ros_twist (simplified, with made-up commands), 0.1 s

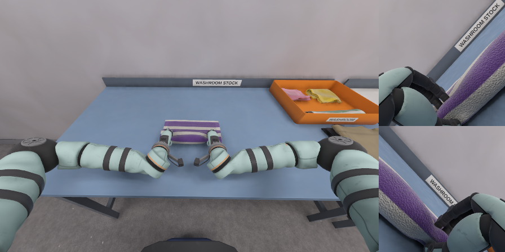R 554 -93 825, 53 -1 -85, 85 -2 53, 16, tips 13 24 105, 18 52 106, 3 53 106. L 554 90 828, 53 -1 -85, -85 3 -53, 24, tips 13 -20 105, 18 -57 105, 3 -57 105. Base. Head 0 34. Camera 190 0 1297, 69 0 -72, 0 -100 0

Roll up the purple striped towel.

right_twist: {linear: {x: 0.000, y: 0.000, z: 0.000}, angular: {x: 0.00, y: 0.00, z: 0.00}}
right_gripper: {position: 0.013}
right_thumb: {thumb_x: 0.000, thumb_y: 0.000, thumb_z: 0.000}
right_index: {index_x: 0.000, index_y: 0.000, index_z: 0.000}
right_middle: {middle_x: 0.000, middle_y: 0.000, middle_z: 0.000}
left_twist: {linear: {x: 0.013, y: 0.000, z: -0.006}, angular: {x: 0.00, y: 0.00, z: 0.00}}
left_gripper: {position: 0.000}
left_thumb: {thumb_x: 0.011, thumb_y: -0.069, thumb_z: -0.032}
left_index: {index_x: -0.005, index_y: 0.045, index_z: -0.016}
left_middle: {middle_x: 0.000, middle_y: 0.027, middle_z: -0.011}
cmd_vel: {linear: {x: 0.000, y: 0.000}, angular: {z: 0.00}}
head: {pan: 0.00, tilt: 0.00}
